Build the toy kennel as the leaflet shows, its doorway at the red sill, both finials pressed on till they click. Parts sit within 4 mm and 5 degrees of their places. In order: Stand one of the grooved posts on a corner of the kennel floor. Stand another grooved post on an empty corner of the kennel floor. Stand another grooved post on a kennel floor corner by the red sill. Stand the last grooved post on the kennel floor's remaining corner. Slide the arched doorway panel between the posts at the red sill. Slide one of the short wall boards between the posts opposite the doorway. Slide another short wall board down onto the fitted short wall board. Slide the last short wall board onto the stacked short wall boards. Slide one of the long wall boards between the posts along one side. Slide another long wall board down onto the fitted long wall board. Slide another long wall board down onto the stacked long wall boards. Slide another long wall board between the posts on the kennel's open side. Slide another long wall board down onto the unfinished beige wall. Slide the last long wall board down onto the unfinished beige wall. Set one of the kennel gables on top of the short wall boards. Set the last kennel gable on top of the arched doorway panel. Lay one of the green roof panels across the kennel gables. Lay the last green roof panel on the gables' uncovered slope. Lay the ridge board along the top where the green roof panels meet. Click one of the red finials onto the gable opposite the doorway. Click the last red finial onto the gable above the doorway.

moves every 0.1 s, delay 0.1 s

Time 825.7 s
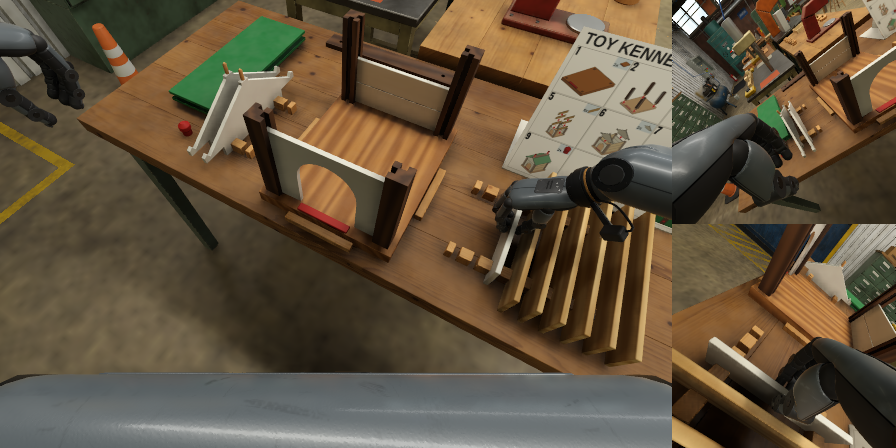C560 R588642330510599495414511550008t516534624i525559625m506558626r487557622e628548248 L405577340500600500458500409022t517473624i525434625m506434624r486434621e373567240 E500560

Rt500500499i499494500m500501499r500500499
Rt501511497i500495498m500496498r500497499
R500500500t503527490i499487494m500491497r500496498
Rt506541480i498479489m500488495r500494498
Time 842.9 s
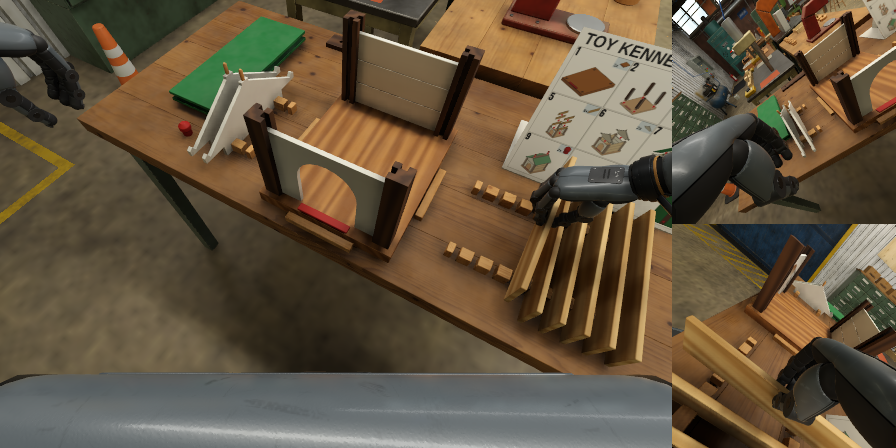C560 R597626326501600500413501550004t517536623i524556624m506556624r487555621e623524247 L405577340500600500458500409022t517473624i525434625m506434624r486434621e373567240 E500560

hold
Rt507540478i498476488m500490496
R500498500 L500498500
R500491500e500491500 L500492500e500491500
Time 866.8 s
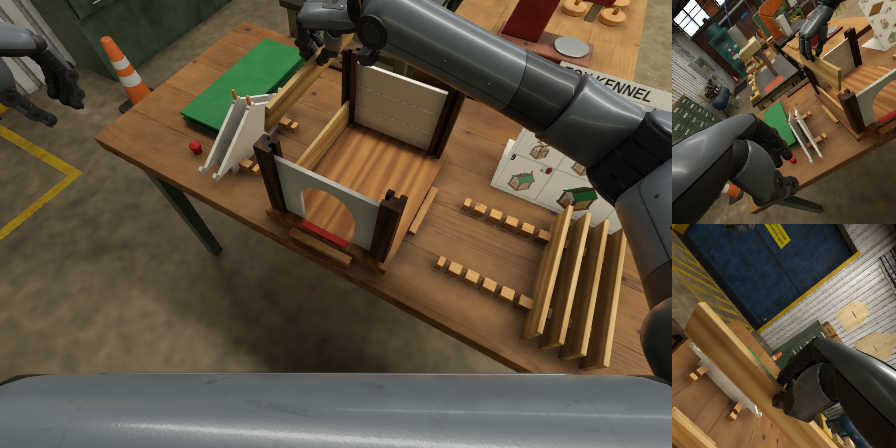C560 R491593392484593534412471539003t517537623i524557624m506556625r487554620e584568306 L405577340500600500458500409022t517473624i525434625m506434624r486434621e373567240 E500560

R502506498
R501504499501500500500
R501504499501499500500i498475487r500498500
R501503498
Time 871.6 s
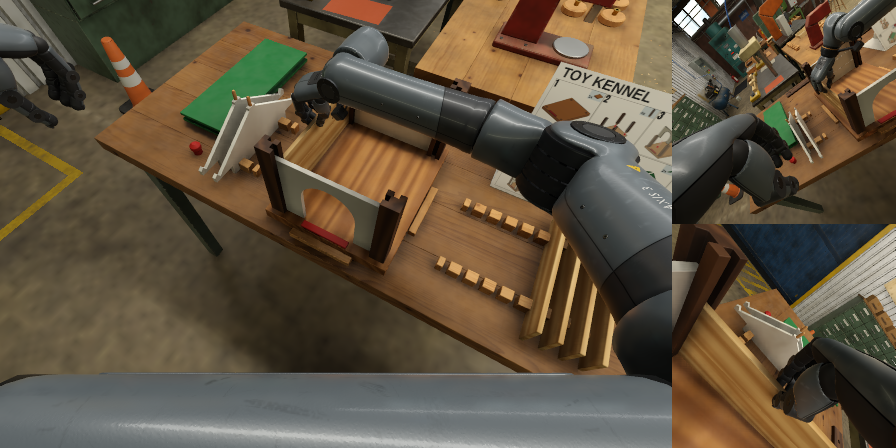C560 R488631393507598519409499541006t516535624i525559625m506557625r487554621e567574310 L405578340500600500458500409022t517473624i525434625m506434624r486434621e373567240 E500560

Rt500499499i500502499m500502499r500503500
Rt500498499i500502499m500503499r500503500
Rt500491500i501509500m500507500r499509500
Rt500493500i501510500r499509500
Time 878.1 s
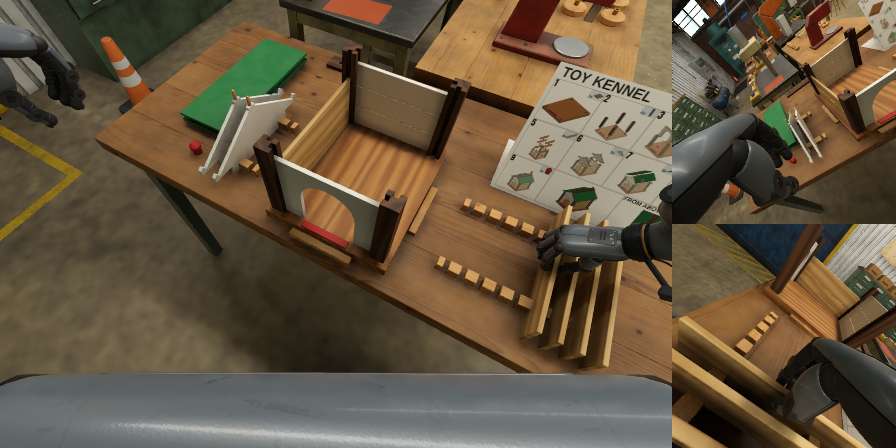C560 R613658315502600500413502550008t517532624i524557625m506557625r486558621e627543249 L405577340500600500458500409022t517473624i525434625m506434624r486434621e373567240 E500560

Rt501509497i500494498m500498499r501493500
Rt503527490i499485494m500495497
Rt505540480i498478489m500491494r500495498
Rt506542477i498476488m500489494r501492497
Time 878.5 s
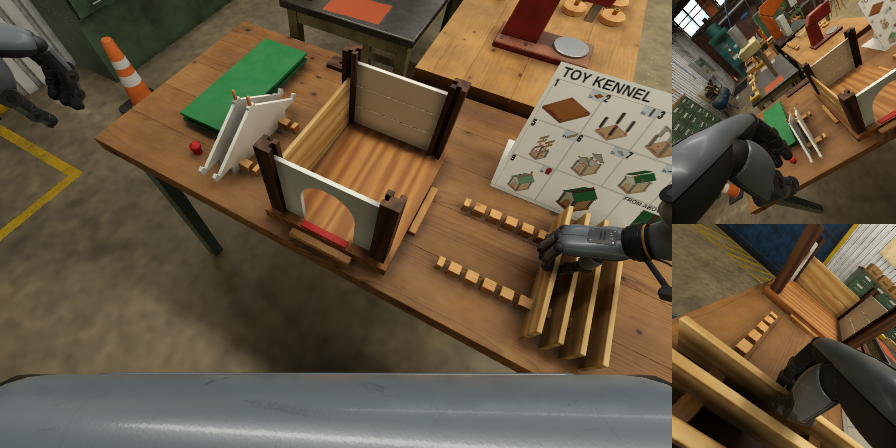C560 R613658315502600500413502549004t517535623i524555624m506556624r487555622e627543249 L405577340500600500458500409022t517473624i525434625m506434624r486434621e373567240 E500560

Rr501492496
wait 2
Ri498476487
hold
R500498500
R500489500
R500478500
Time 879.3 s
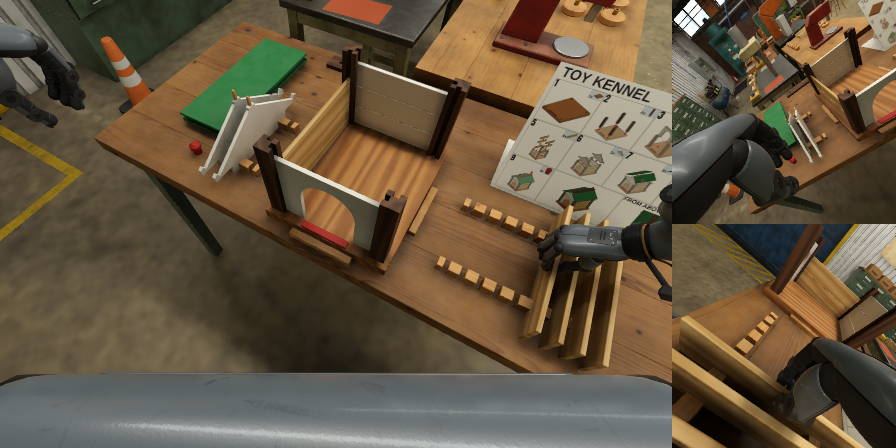C560 R613657315501600500413501549004t516535623i524555624m506555624r487555621e627541249 L405577340500600500458500409022t517473624i525434625m506434624r486434621e373567240 E500560

R498466503
R495458507
R489455516501500501500
R483456525501500502500
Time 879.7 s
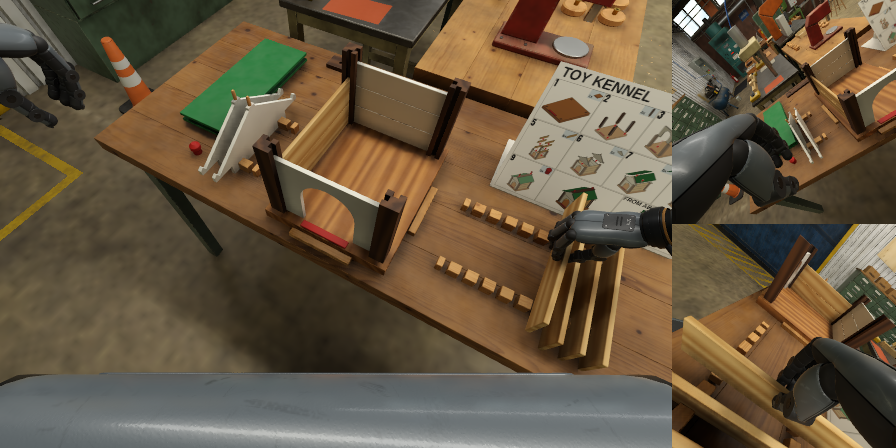C560 R612642318502600500413501550004t517535623i524555624m506555624r487555621e625531246 L405577340500600500458500409022t517473624i525434625m506434624r486434621e373567240 E500560

R481457530501499503500
R481457531502499503500
R481457531
R481457530502500502500
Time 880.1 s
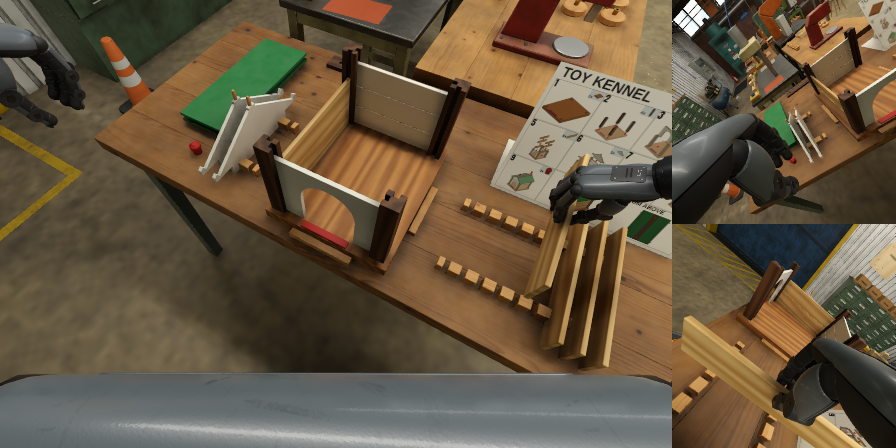C560 R603623331498600503413497549004t517535623i524555624m506555624r487555621e624528247 L405577340500600500458500409022t517473624i525434625m506434624r486434621e373567240 E500560

R480457529502499503500
R480457530502499503500
R480458531
R479460531502499502500
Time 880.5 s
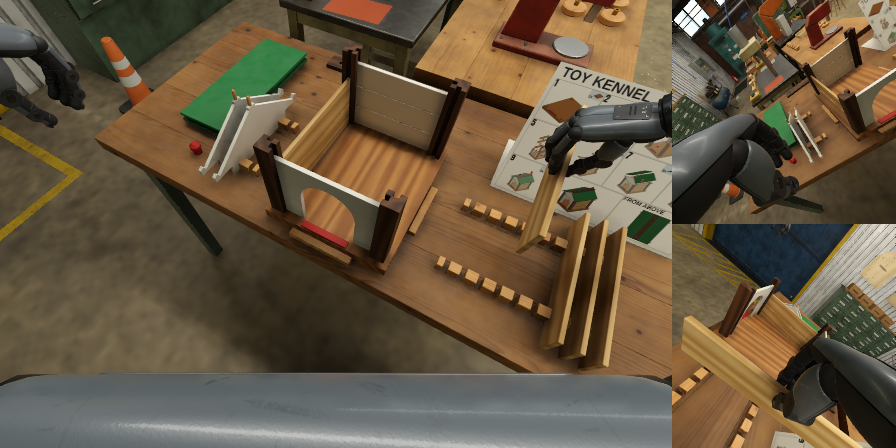C560 R595605344495600505413493548004t517535623i524555624m506555624r487555621e625531250 L405577340500600500458500409022t517473624i525434625m506434624r486434621e373567240 E500560

R475463532502499503500
R470468532502500503500e499516525
R464475532502500502500e496514531
R459482533502499502500
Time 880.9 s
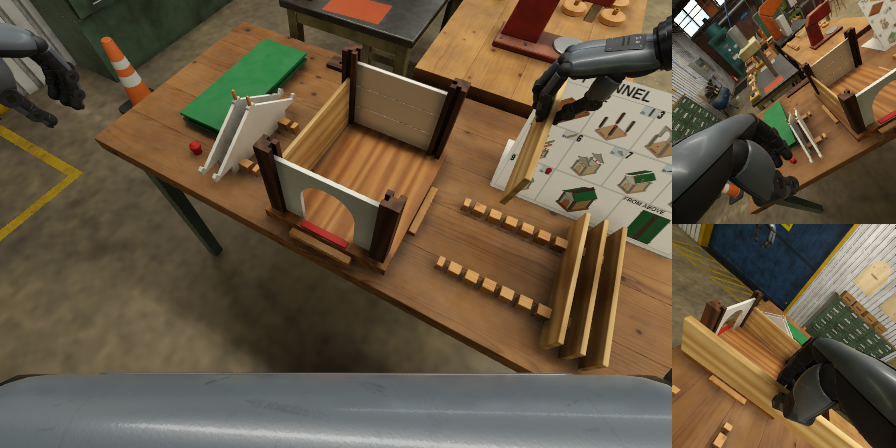C560 R583590358491599507413489547004t517535623i524555624m506555624r487555621e624537261 L405577340500600500458500409022t517473624i525434625m506434624r486434621e373567240 E500560

R456490532502499502500
R455496531503499502500t507540478i498475487
R453498530503500502500
R453499529502500502500
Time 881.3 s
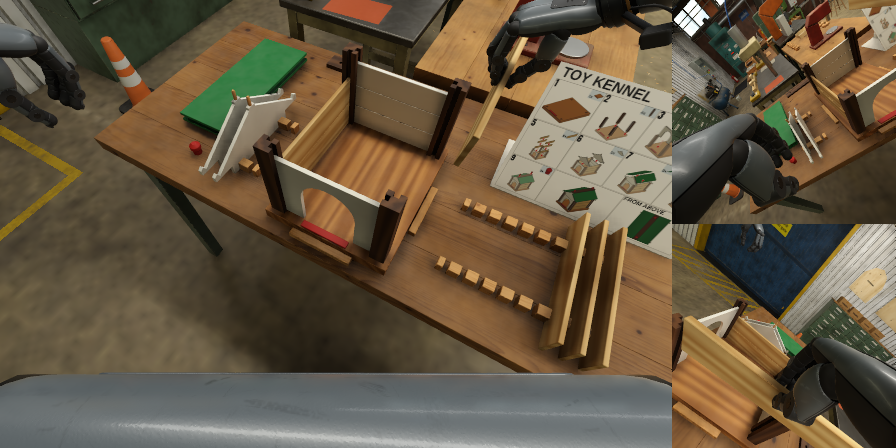C560 R564586372488599509412485545004t517535623i524555625m506555624r487554621e619546277 L405577340500600500458500409022t517473624i525434625m506434624r486434621e373567240 E500560

R453500528502499503500
R453501529503499503500e476510534
R453500529503500502500e474506532
R453500529503500502500e469506534
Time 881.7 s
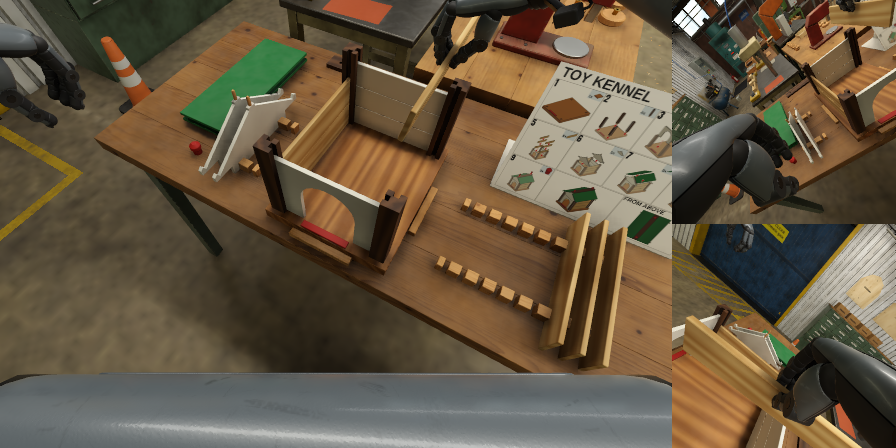C560 R543586385484598512412481544004t517535623i524555625m506555624r487554621e608550292 L405577340500600500458500409022t517473624i525434625m506434624r486434621e373567240 E500560

R452501528502499502500e467507530
R451501525502499502500e465506528
R449500518503500503500e468503524
R447500509503500503500
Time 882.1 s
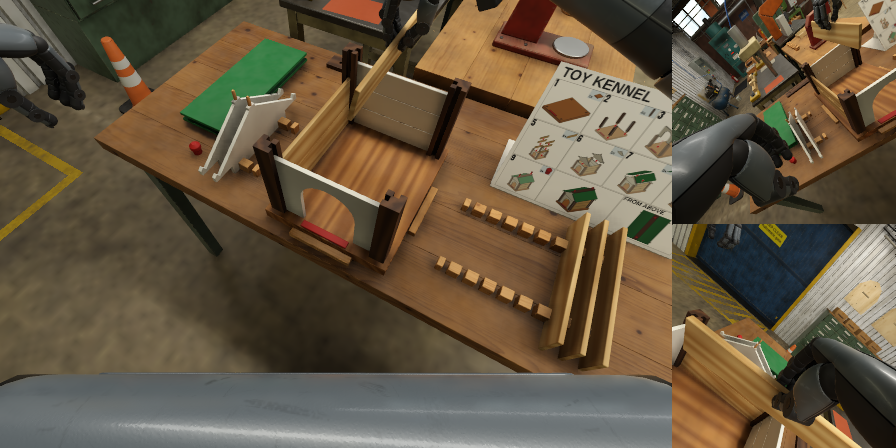C560 R521586396482597513412478543004t517535623i524555625m506555624r487554621e593552305 L405577340500600500458500409022t517473624i525434625m506434624r486434621e373567240 E500560

R447500498503500502500
R448501490503500502500
R455506487502499502500
R464511489501499502500
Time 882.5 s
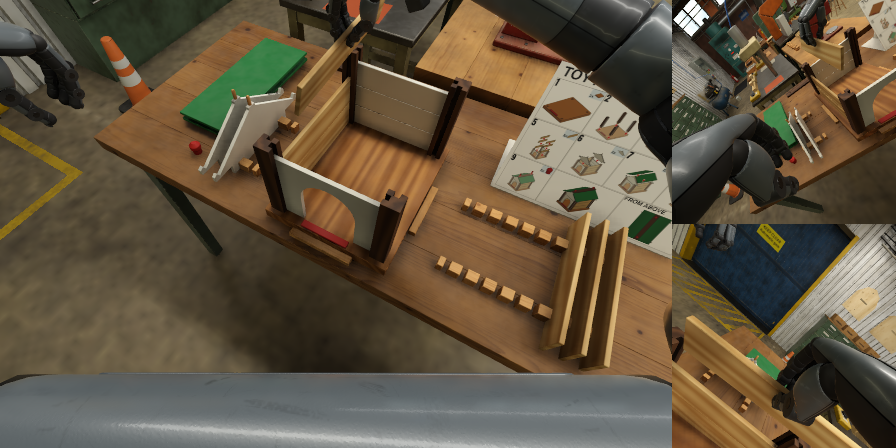C560 R499586395479596517413474541004t517535623i524555625m506555624r487554621e585554309 L405577340500600500458500409022t517473624i525434625m506434624r486434621e373567240 E500560

R479516493501500502500e494506502
R492519497e499505500
R500513499e501504499
hold
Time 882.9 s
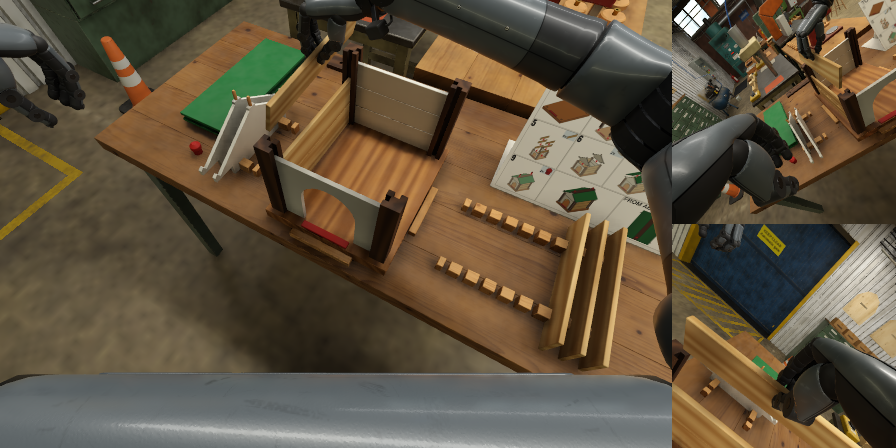C560 R491593393477596518413472541004t517535623i524555625m506555624r487554621e583556310 L405577340500600500458500409022t517473624i525434625m506434624r486434621e373567240 E500560

hold
hold
R500501500
R500503501499500501500
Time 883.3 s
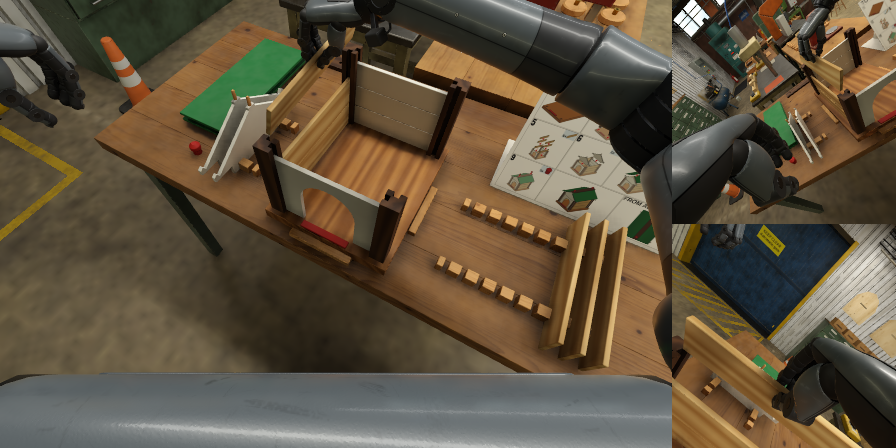C560 R491593393477596518413472541004t517535623i524555625m506555624r487554621e583556310 L405577340500600500458500409022t517473624i525434625m506434624r486434621e373567240 E500560

R501504501499500502500
R501504501
R500504500
R500504499
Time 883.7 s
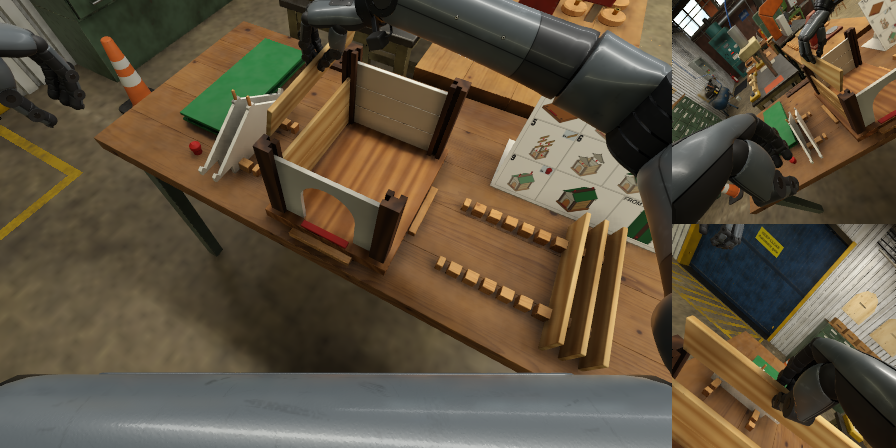C560 R491595393475595517414470541004t517535623i524555625m506555624r487554621e583558310 L405577340500600500458500409022t517473624i525434625m506434624r486434621e373567240 E500560

R500503498
R501502498500499500500
R501503498500498500500
R501503498499498500500
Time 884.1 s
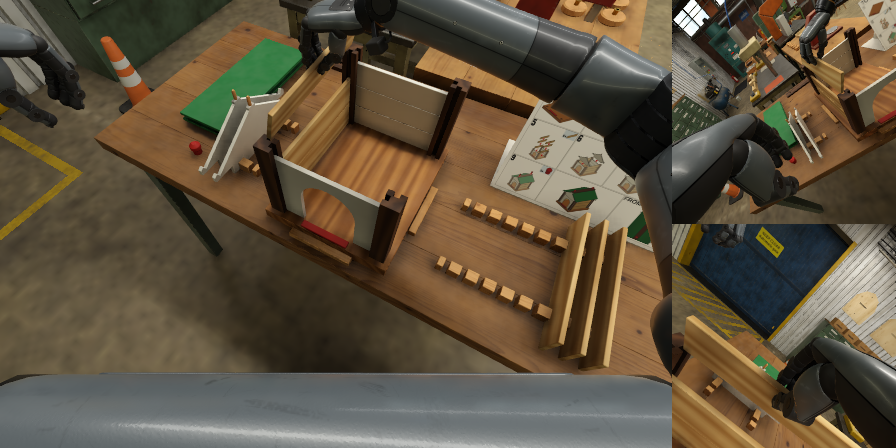C560 R491597392475595517413471540004t517535623i524555625m506555624r487554621e583559309 L405577340500600500458500409022t517473624i525434625m506434624r486434621e373567240 E500560

R500503498498499501500
R499503499498500501500t507539479i498474486m500491495r501492496
R499502500498500501500
R500501500498500501500
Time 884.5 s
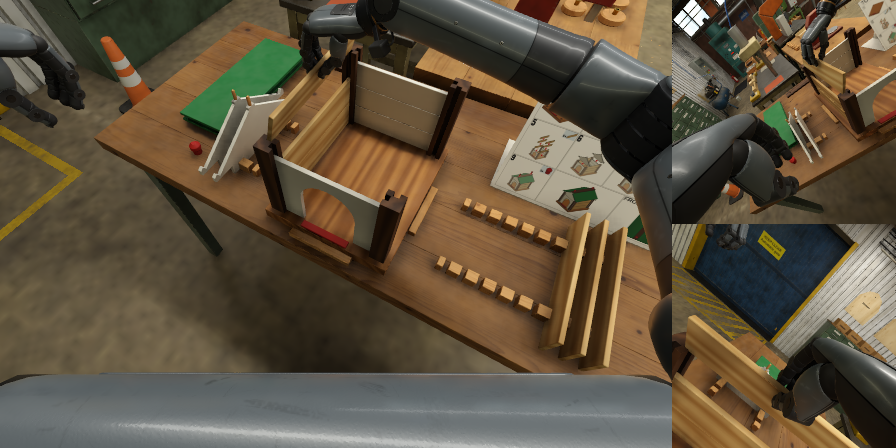C560 R491599392474596514413471540004t518535623i524555625m506555624r487553620e583560309 L405577340500600500458500409022t517473624i525434625m506434624r486434621e373567240 E500560

R502501499499501501500
R502500499500502500500
R502499499499502499500
R500499500499501498500
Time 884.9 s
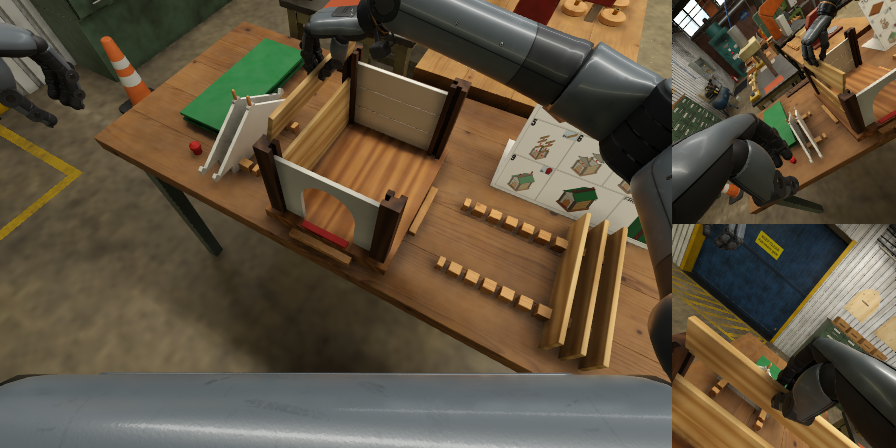C560 R491599392474596513414471542004t518535623i524555625m506555624r487553620e583560309 L405577340500600500458500409022t517473624i525434625m506434624r486434621e373567240 E500560

R497500503496501494500
R493502505493500489500
R491503506493500487500
R491504505494500488500
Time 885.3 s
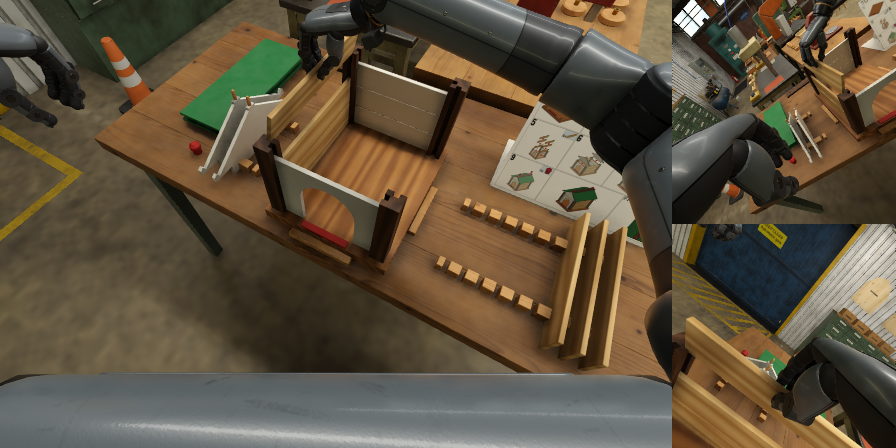C560 R490600393484599506411483543004t518535623i524555625m506555624r487553620e574556313 L405577340500600500458500409022t517473624i525434625m506434624r486434621e373567240 E500560

R495502503496501492500
hold
hold
hold
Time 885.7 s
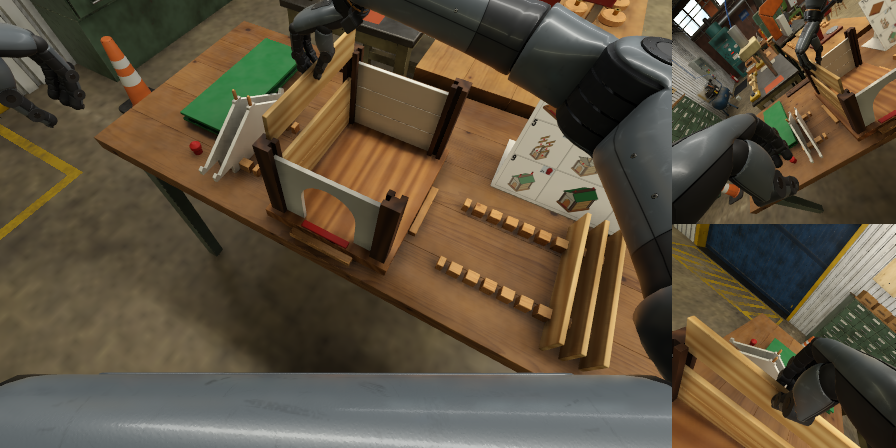C560 R488601394494600501411494545004t518535623i524555625m506555624r487553620e570554315 L405577340500600500458500409022t517473624i525434625m506434624r486434621e374567240 E500560

hold
hold
R499501501499500498500
R498503501498500497500
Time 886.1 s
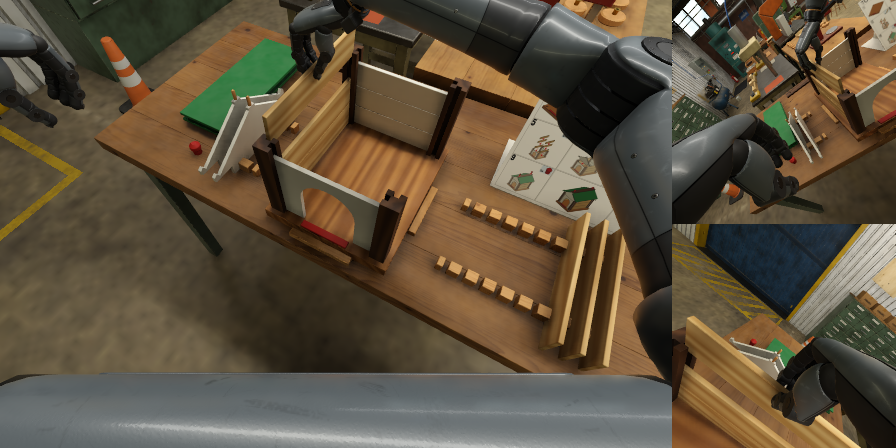C560 R488601394494600501411494544004t518535623i524555625m506555624r487553620e569553315 L405577340500600500458500409022t517473624i525434625m506434624r486434621e373567240 E500560

R498503502497500496500
R498505502497500496500t505539479m500491496r500493497
R498513501
R499522500
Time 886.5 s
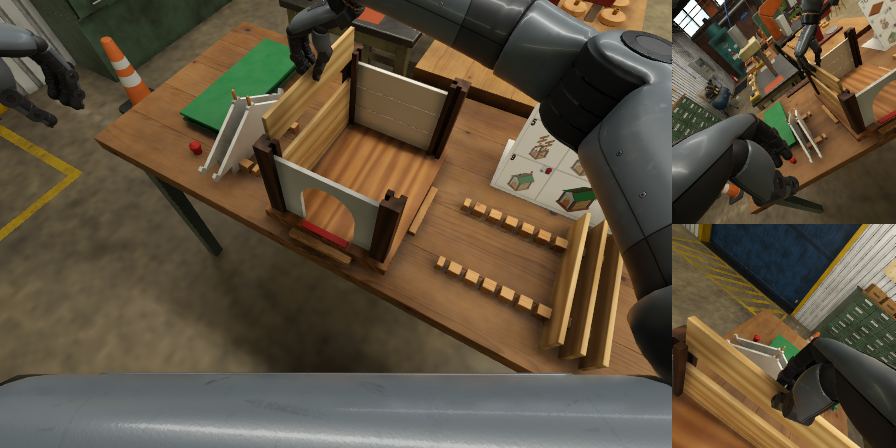C560 R488603395500600497410501544004t517535623i524555625m506555624r487553620e563554316 L405577340500600500458500409022t517473624i525434625m506434624r486434621e373567240 E500560

R501525500
R501522500
R501516500
R500511500
